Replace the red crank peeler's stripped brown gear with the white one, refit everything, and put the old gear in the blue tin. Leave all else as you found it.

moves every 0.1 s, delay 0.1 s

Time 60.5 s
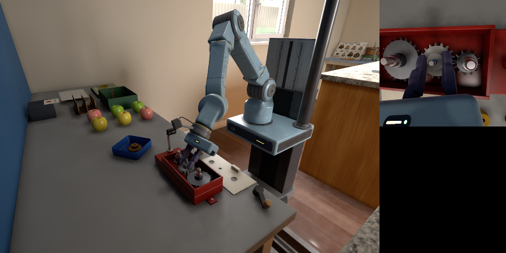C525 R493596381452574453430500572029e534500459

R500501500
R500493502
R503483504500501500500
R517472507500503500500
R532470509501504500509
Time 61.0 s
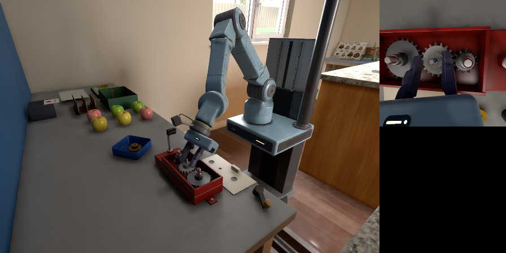C525 R493592381451574453431500572033e537497460

R544477512500505500500e531476510
R549490514500506500500
R551503514500506499500
R551512513501506500500
R548521513501505500500
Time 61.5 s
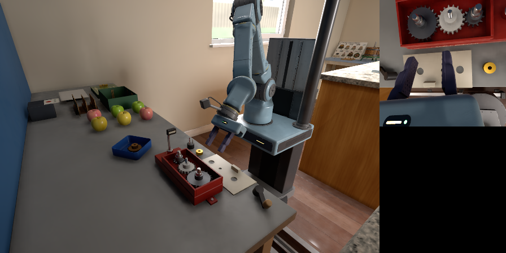C525 R516583388448574458438500578042e553486464

R544528512500505500500
R534529510500504500500
R522525506500502500500
R511515503
hold
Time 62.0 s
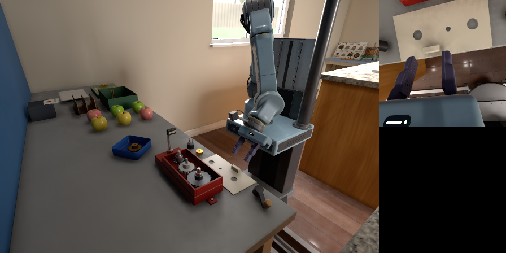C525 R536596394444574462444500583042e559489454

hold
R500501500
hold
R499500499
R494500496500501500500
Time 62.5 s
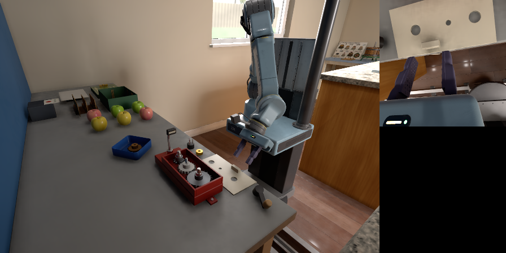C525 R537598394444574462444500583042e559489453

R488503492e490506498
R485509490
R486513491
R493513494
R499510497
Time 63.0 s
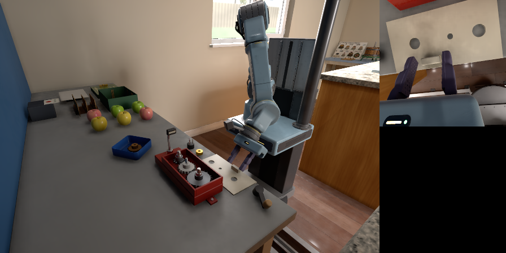C525 R531602390444574463445500583042e554493451

R502505497
R502502497
hold
hold
R500500500500500500480
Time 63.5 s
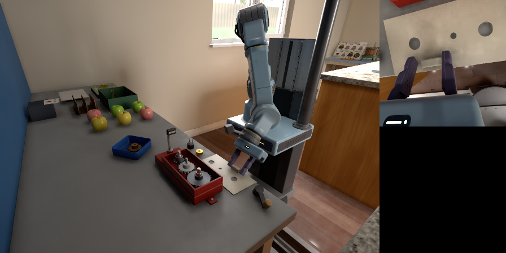C525 R531604388444574463445500583042e553496448

hold
hold
hold
hold
hold
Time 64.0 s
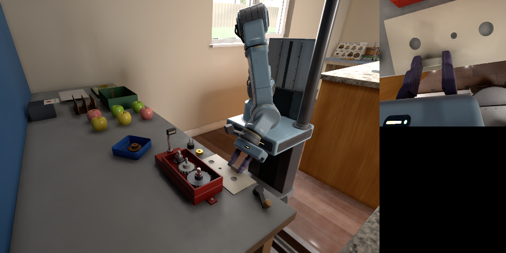C525 R531604388444574463445500583031e553496448

hold
hold
R500487500
R499473501
R496459503
R490454504
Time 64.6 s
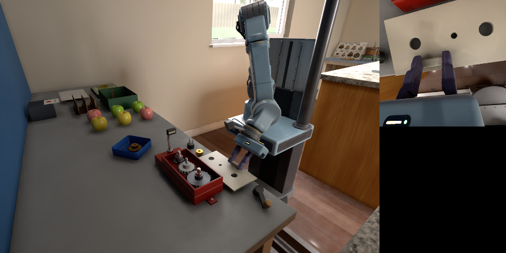C525 R531598389444574463445500583031e555492452

R478462501
R465478495
R455492485e478508500
R455501479
R461505479
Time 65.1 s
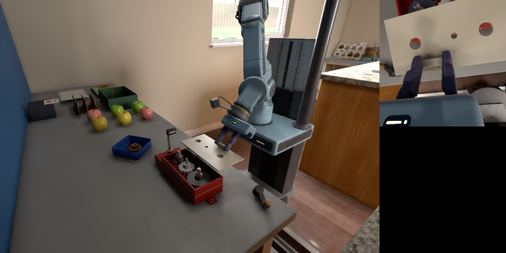C525 R517583387444574463445500583031e554486461

R471504483500500500500
R485501490
R495501496
hold
R500500500
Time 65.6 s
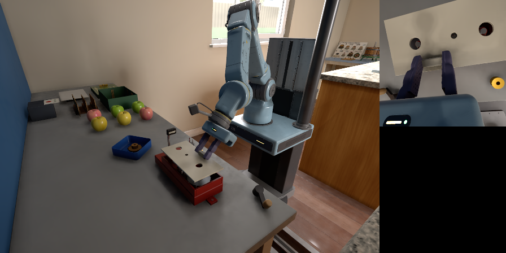C525 R504585379444575463445500583031e547492457

hold
R500501500
R500503500
R500506500
R500507500
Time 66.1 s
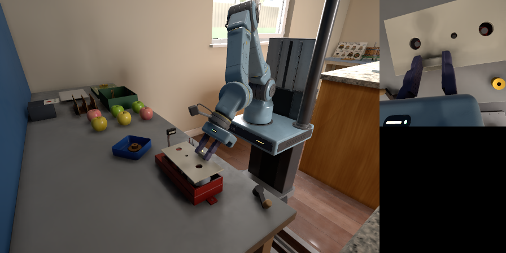C525 R504586379444574463445500583031e547493457

R500509500
R501509500
R500509500
R500508500
R500505500
